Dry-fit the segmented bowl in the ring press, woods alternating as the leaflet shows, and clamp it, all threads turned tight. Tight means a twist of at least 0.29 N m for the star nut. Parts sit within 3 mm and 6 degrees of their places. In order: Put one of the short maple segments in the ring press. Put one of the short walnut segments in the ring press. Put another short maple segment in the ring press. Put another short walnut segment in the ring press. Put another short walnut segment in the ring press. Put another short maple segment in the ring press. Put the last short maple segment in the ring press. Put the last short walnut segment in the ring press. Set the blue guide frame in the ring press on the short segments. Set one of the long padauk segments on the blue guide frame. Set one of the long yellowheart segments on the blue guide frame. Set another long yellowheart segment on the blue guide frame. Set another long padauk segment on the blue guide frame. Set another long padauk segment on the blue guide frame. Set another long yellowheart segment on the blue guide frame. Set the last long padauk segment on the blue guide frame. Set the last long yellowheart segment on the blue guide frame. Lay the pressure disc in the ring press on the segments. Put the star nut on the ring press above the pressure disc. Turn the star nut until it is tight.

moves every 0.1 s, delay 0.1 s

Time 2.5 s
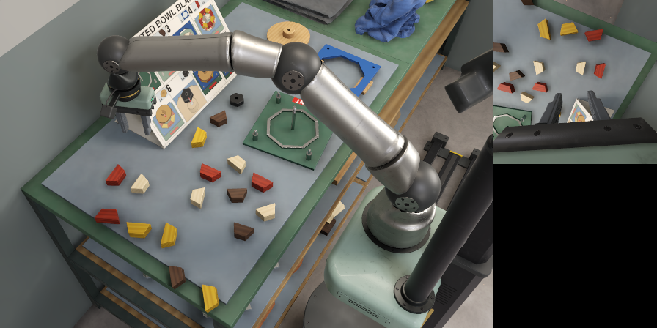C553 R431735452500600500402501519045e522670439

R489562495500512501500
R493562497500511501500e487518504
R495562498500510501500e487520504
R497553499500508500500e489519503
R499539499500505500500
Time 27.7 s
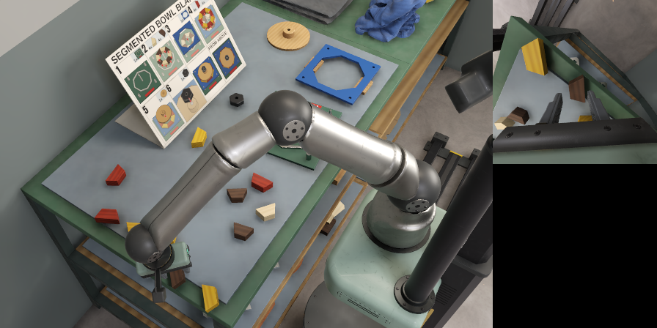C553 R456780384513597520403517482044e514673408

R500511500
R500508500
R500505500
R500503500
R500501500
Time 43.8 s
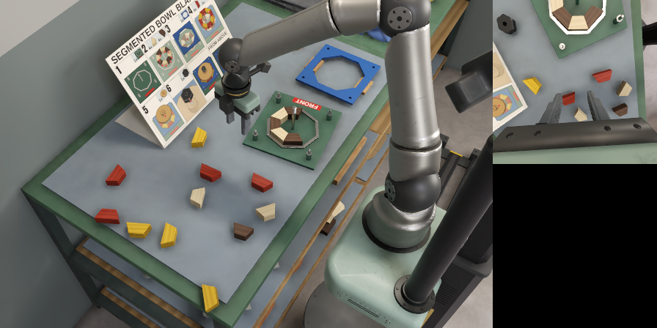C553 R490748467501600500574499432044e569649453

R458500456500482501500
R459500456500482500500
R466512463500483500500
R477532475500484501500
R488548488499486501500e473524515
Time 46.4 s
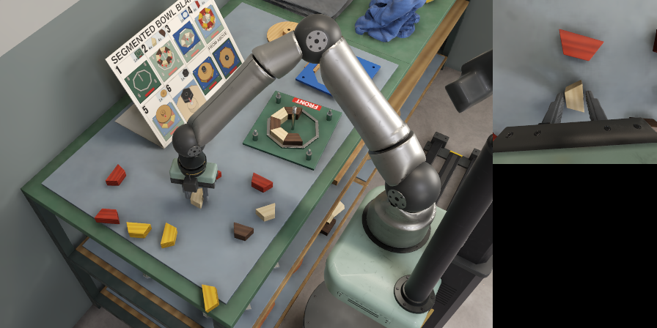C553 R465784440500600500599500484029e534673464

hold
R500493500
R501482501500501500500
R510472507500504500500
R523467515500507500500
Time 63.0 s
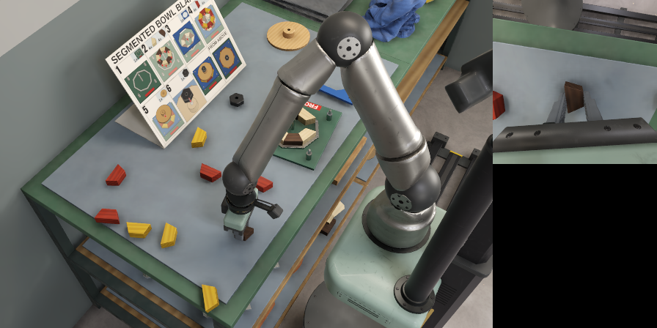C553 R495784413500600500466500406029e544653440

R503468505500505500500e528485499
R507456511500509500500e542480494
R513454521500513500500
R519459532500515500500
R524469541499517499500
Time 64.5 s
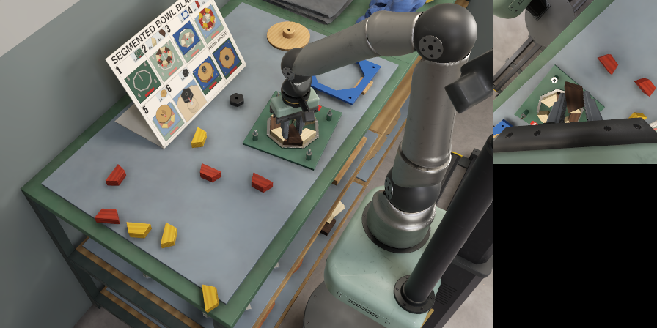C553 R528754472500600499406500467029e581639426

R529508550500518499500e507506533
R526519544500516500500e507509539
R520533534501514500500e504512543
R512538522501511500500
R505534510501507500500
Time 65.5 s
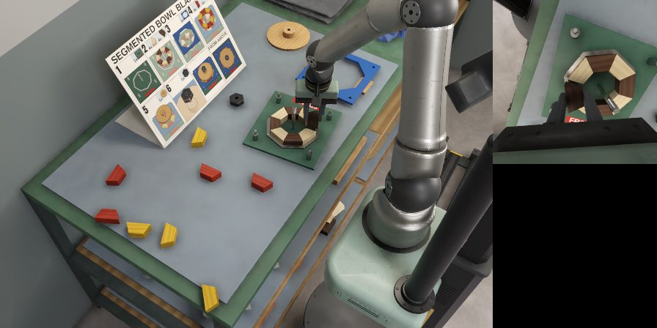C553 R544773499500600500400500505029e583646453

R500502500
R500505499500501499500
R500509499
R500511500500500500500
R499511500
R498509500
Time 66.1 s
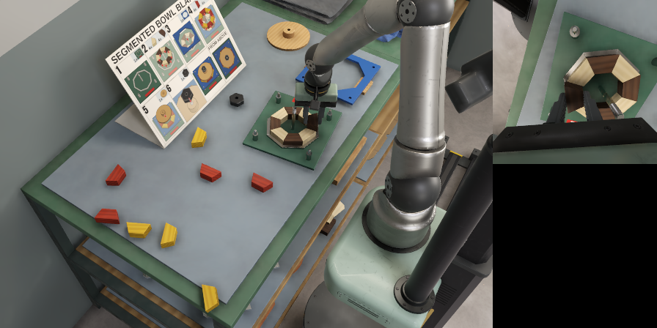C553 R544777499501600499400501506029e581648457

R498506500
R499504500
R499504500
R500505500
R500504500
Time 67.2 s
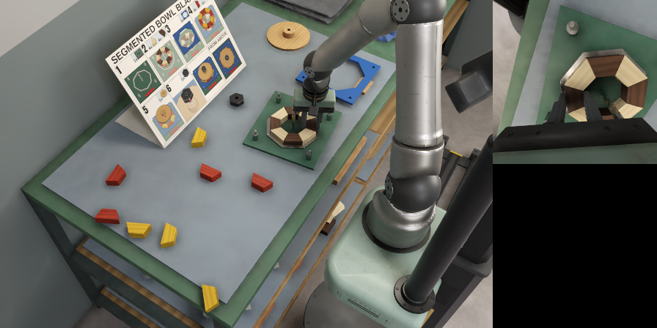C553 R544781499501600500400501506029e580650460

hold
hold
R500494500500499500500
R500483500500498500500
R501469502500493500500
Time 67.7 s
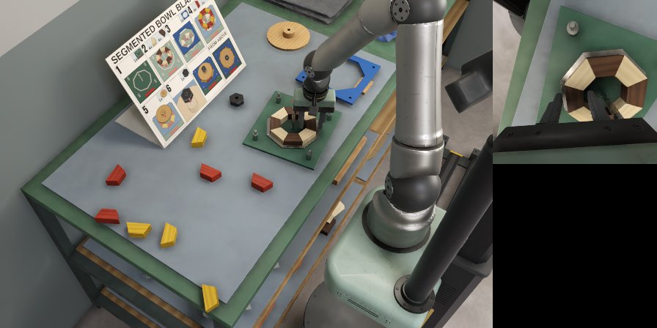C553 R544779499501600499400501505044e581648457

R503456507500486500500
R507454517500480500500
R511460530499475500500e516497494
R515475543499472500500e517506514
R519492551500471500500e517514530
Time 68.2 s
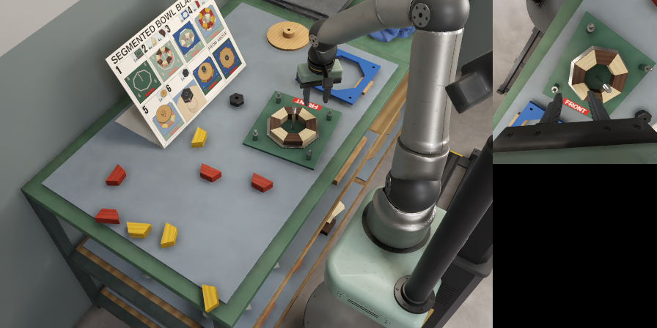C553 R546759506501600500403501476044e587644449

R519507552500471500500
R519517551500471500500
R516527545500473500500
R512538534501476500500
R508540522501482500500
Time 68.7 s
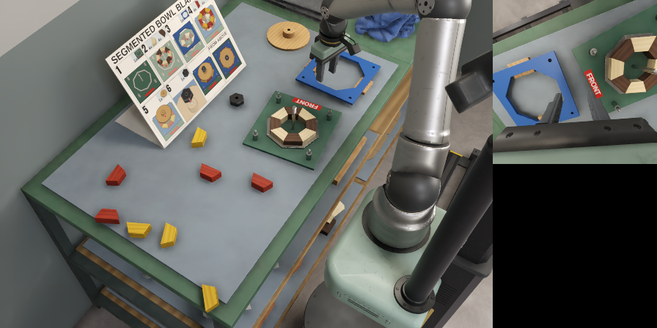C553 R556766535500600499432500426044e596659473

R504534510501489500500
R501522503501494500500
R500509500
hold
R500500500
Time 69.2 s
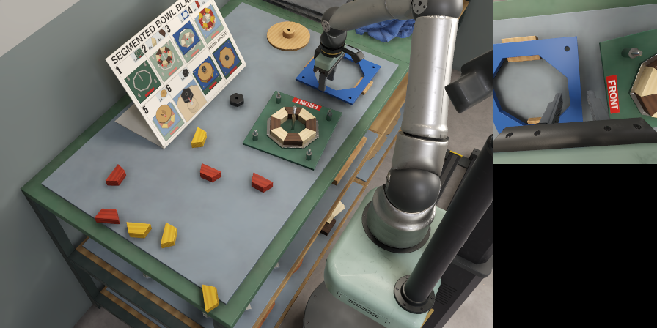C553 R558778539500600500445500417044e597664479

hold
R500503500
R500508500
R500511500
R500511499
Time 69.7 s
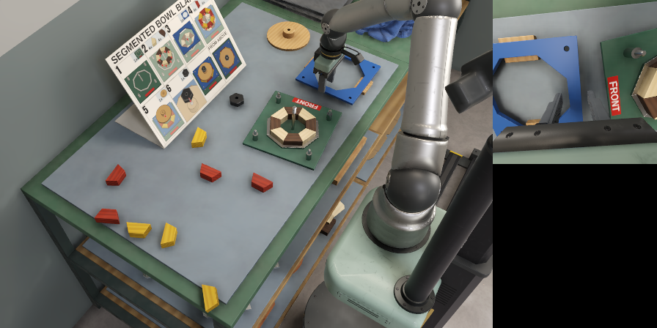C553 R558780539500600500445500417044e597665480

R501509499
R500507500
R500504501
Re504503502
hold
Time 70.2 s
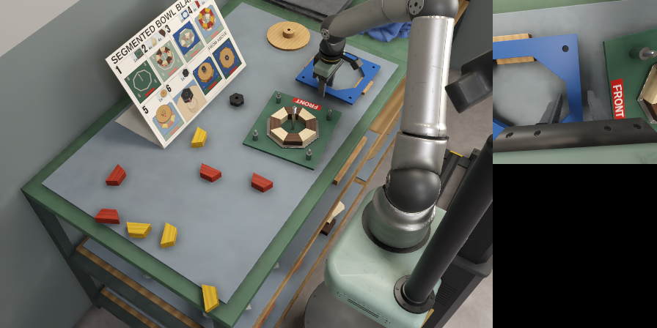C553 R558784539500600500445500417044e596667482

hold
hold
R500500499500500500460
R500500500500500500460
R500500500500500500460
hold
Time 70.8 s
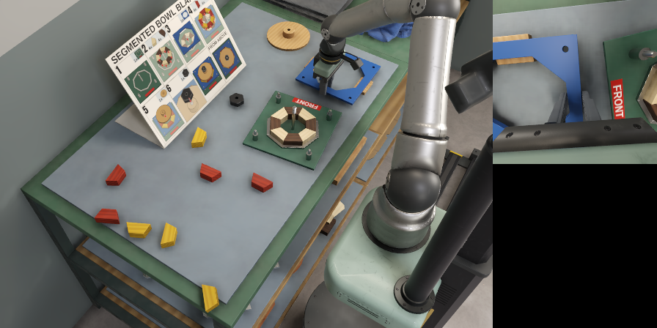C553 R558784539500600500445500417023e597667482

R500493500
R499481499
R496468495500499500500
R492457487500498500500
R487456479500498500500
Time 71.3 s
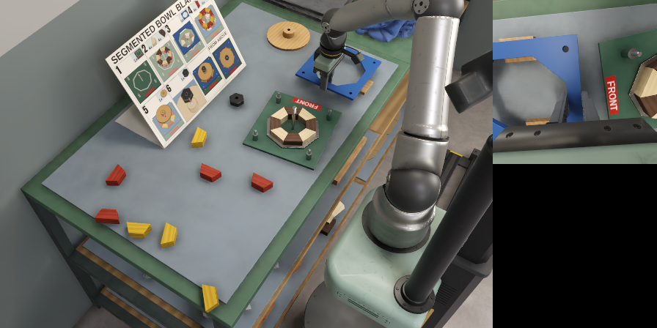C553 R557777538500600500445500417023e598664478

R481462470501497500500
R476472463500497499500
R473480458500497499500e489480471
R471487456500497500500e490483473
R472492455500497500500
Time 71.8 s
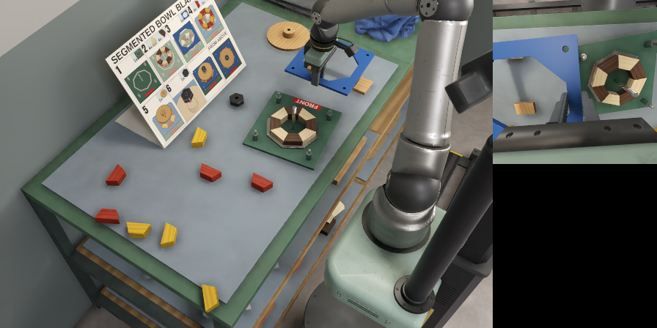C553 R547758521500600500449500414023e593650461

R471496454500497500500
R471498454500497500500
R472501454500497500500
R471506455500497500500
R474515460
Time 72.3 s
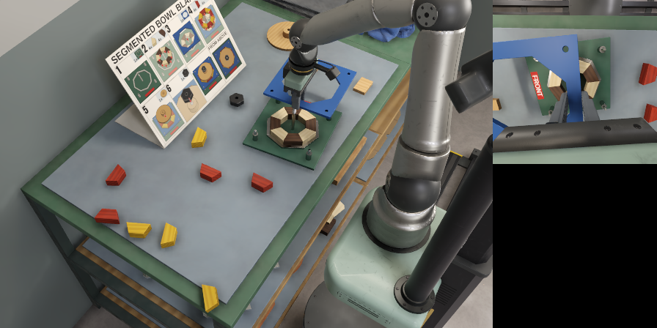C553 R531757495500600500454500411023e586644448

R479528467500498500500e487506512
R486534477e488510522
R493531489500499500500
R498521497
R500509500
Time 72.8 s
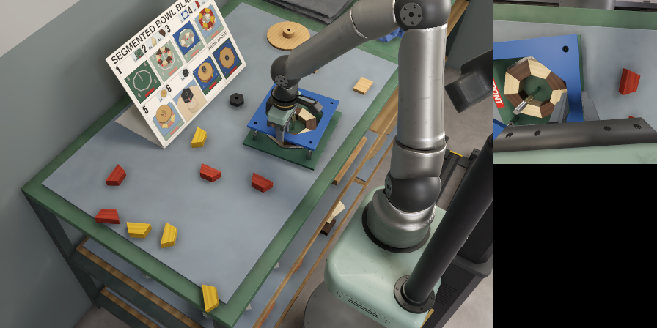C553 R521771480500600499457499410023e579647454

hold
hold
hold
R501500501502500500500
R501501501
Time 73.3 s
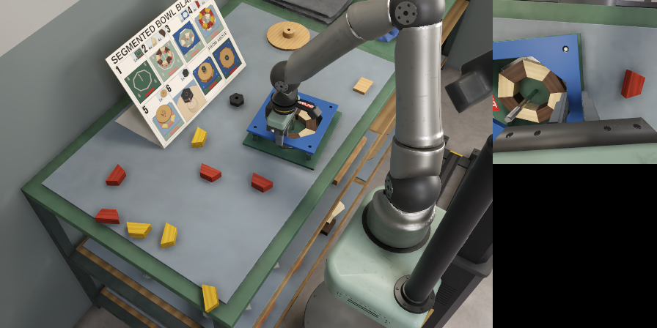C553 R521773480500600499457500410023e578648456

R501502500501500499500
R500503500
R500503500
R500503501
R500505501
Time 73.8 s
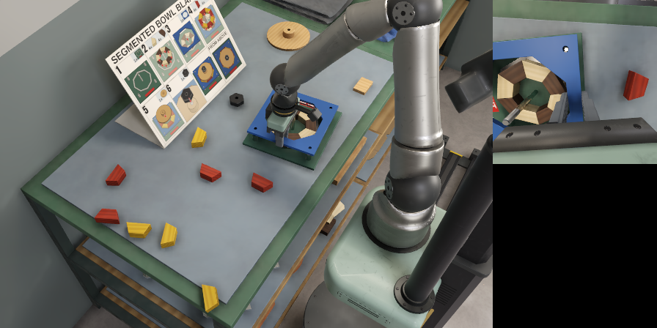C553 R522775480501600500457501410023e577648456

R500506500
R500506500
R501505500
R501504500
hold
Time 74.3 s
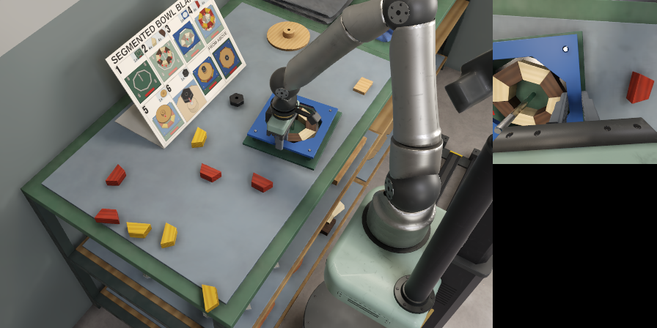C553 R522778480501600501457501410023e575650459

hold
R500500500
hold
hold
R500500500500500500521
hold
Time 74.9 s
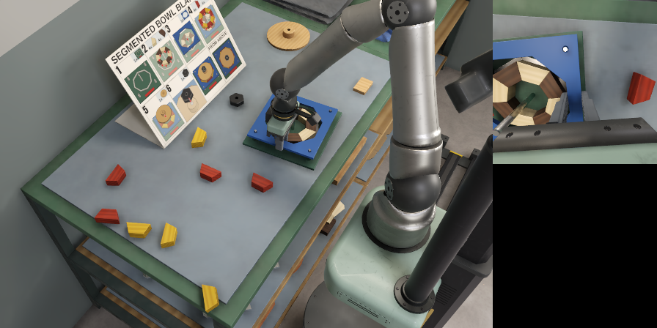C553 R522779480500600500457500410032e575650459

hold
hold
R500498500
R500487500
R500473500
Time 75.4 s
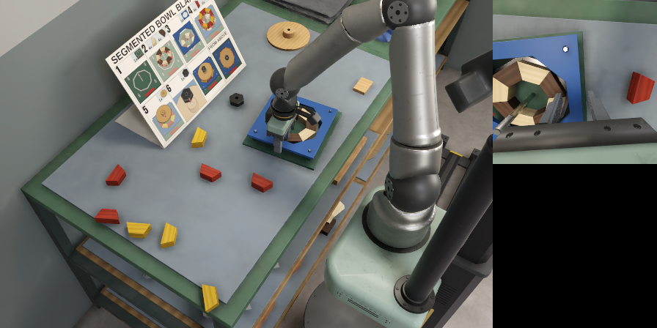C553 R522778480501600500457501410044e575650459

R500458500500499500500
R498447500500498500500
R496442498500497500500
R489445494500497500500
R471465486499496500500e498498490
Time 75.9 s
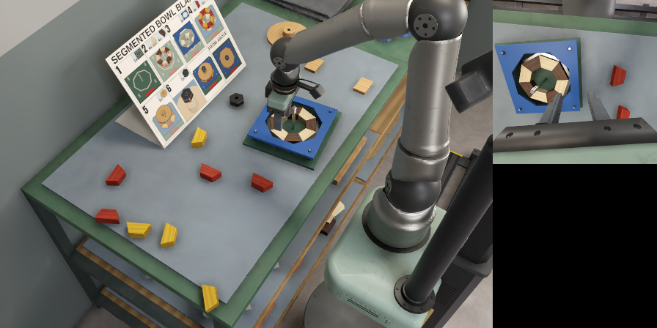C553 R520751479500600501460501408044e582642440

R454488479499496500500
R445499476499497500500
R444500473500497500500
R445500473500496500500
R445501474500496500500
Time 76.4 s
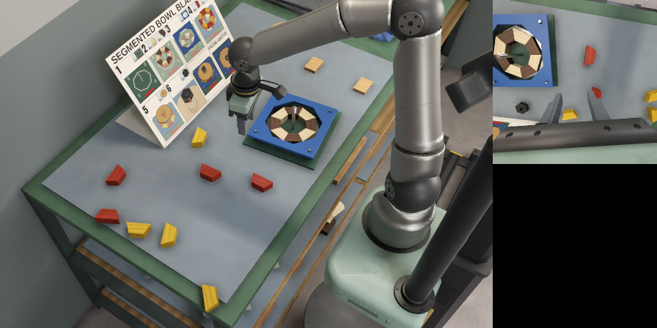C553 R494745467500600501466501406044e574644446

R445501474500496500500
R445500474500496501500e459521516
R445500474500496501500
R445500474500496501500
R445500474500496500500
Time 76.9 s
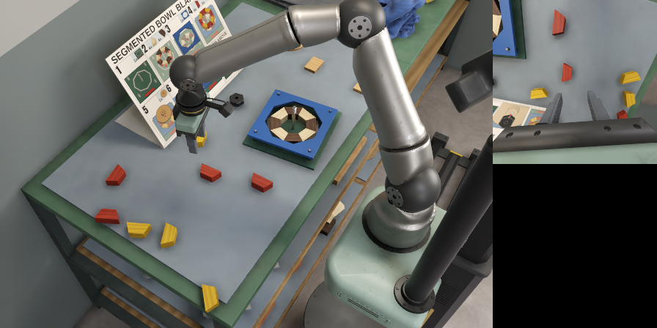C553 R464746452501600500473501404044e552655455

R446500474500496500500
R445501474500495501500
R445500474500496501500e453535487
R445500475500496501500
R446501475500496501500
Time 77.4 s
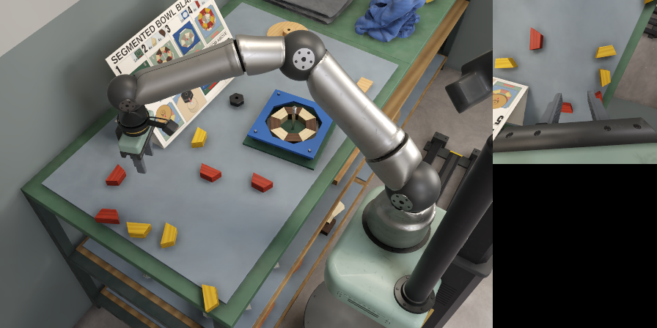C553 R431745436501600500482500402044e520677448

R456500479500497501500
R467500485500498501500
R472500488500498501500
R473506488
R480528490500498500500
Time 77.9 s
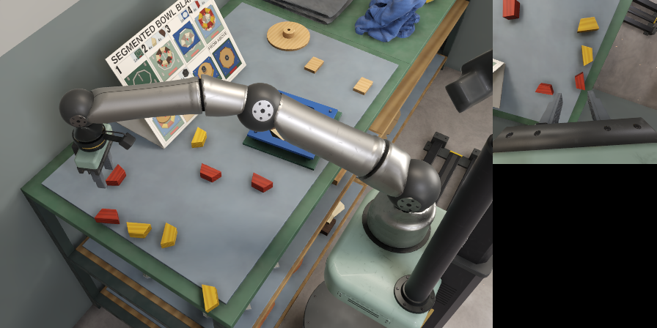C553 R412747427500600500486500401044e502698431

R488549494500497500500
R493558499500497501500
R497556499500497501500
R499543500
R500530500500499500500
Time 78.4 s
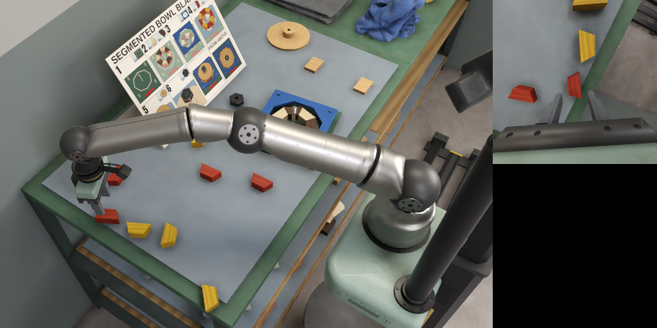C553 R409774425500600500491500400044e498708432

R500515500
hold
hold
hold
hold
R500505500e500504504
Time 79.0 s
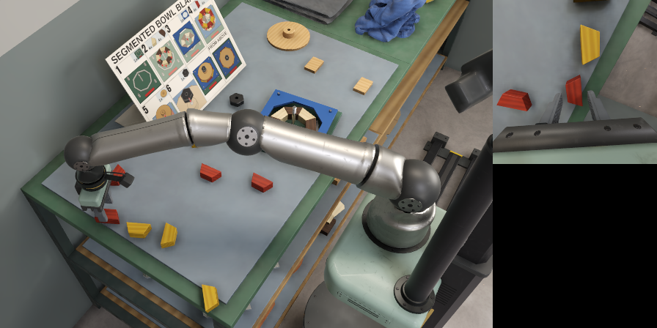C553 R409778425500600500491500400044e498710432

R500511501
R500513501
R500511500
R501509500
R500506500
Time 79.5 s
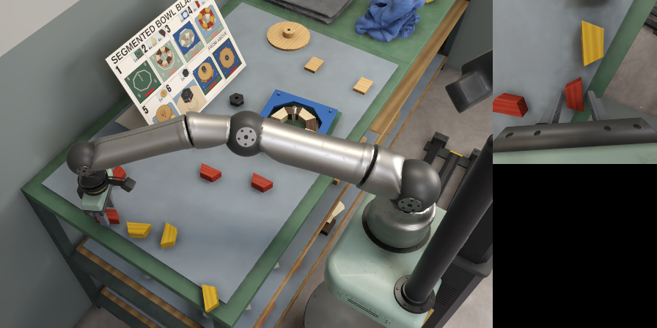C553 R409783425500600500491500400044e498712434

hold
R500501500
hold
hold
R500499500500500500474
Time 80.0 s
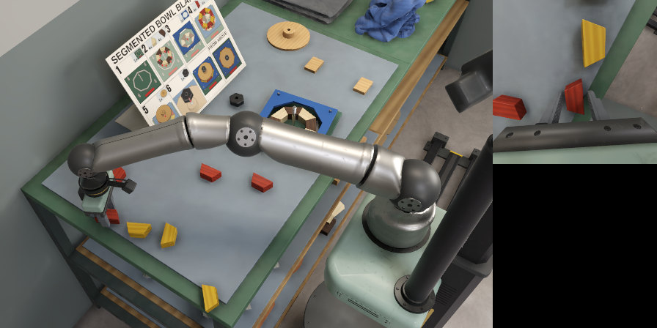C553 R409784425500600500491500400044e498713434

hold
R500500500
hold
R500498500
R500487500
R503474501500501500500
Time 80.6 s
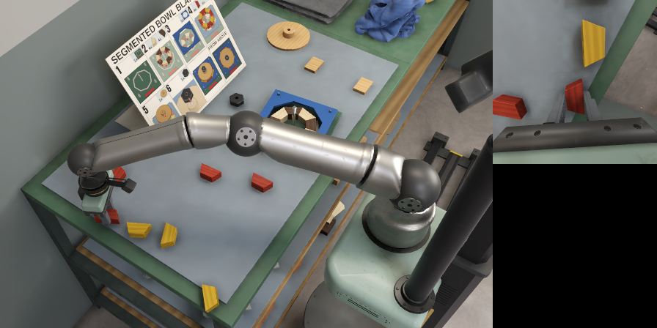C553 R409782425500600500491500400029e498711434

R513462506500502500500
R525456514500503500500
R538462520500504500500
R547474523500504500500e541448536
R552483526500504500500
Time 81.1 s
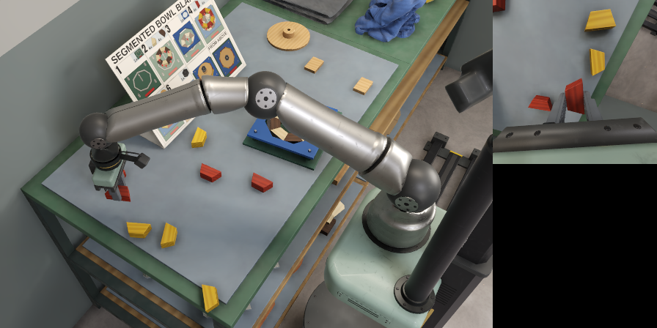C553 R421764432499600500486500401029e508692443

R554489527499504499500
R555495527499505499500
R555498528500505499500
R555499528500505499500e545471515
R555500528499505499500e545474512
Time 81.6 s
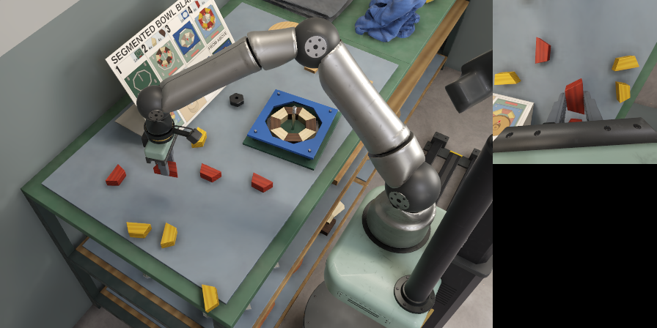C553 R451760447499600501478500403029e532669456

R555500528499505500500e545476507
R555500527500505500500e544477502
R555500527500506499500e542479498
R554500528500505499500e540481495
R554500528500505499500e539482493
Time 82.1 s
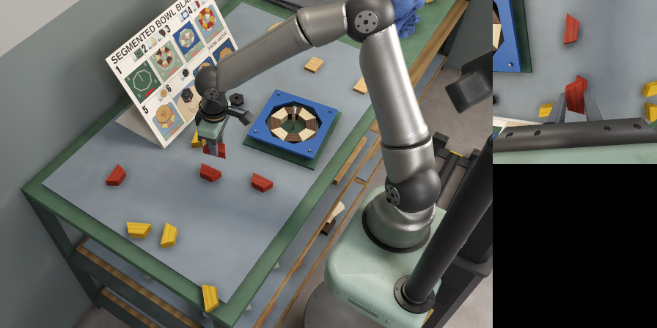C553 R481760463499600500467500405029e557656459

R555500527500505500500
R555502527499504500500
R555503527500504499500
R553506528500504499500
R549509525500503500500
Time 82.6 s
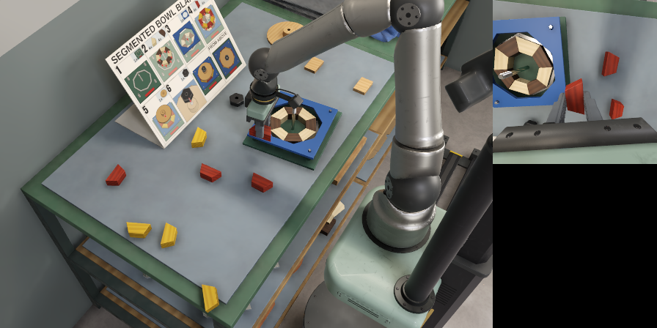C553 R514761480499600500459500409029e579646453

R536514518500502500500
R521516510e508504509
R509511505500501499500
hold
hold
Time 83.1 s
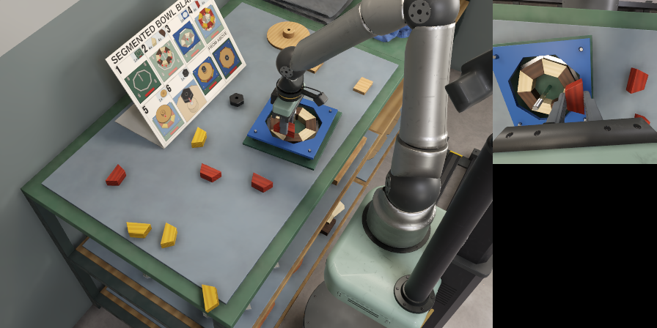C553 R525767485500600499457499410029e584647455

hold
R499502501
R499505501
R499509500
R500511499
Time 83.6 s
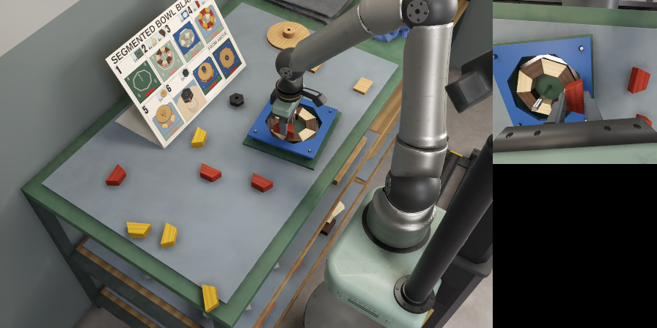C553 R524769486500600500457499410029e583648456

R500509501
R501506502
R501505502
R500504501
R500505500
